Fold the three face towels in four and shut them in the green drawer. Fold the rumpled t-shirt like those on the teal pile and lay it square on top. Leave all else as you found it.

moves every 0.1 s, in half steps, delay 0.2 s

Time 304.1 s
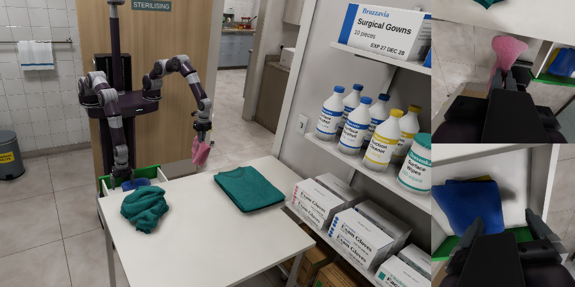C528 R402759581501600500416500445094e381638606 L503709635500600500414500449010e464605670

R482416499
R478408498
R476410499
R480426500
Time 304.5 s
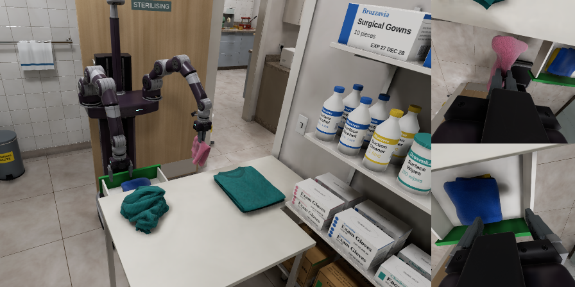C528 R400745581501600500416501445094e378627608 L503709635500600500414500449010e464605670

R488452500
R494474499
hold
hold
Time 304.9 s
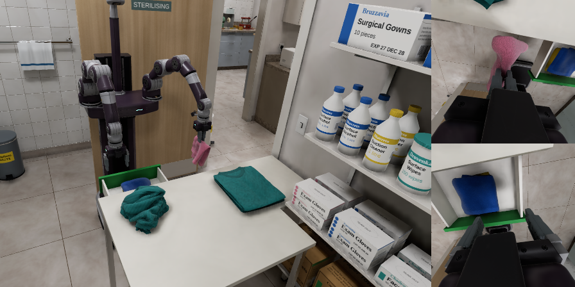C528 R396729581501600500416501445094e373613611 L503708636500600500414500449010e464605670

hold
R506510503500500500460
R513524505500502500460
R521538506500504500474
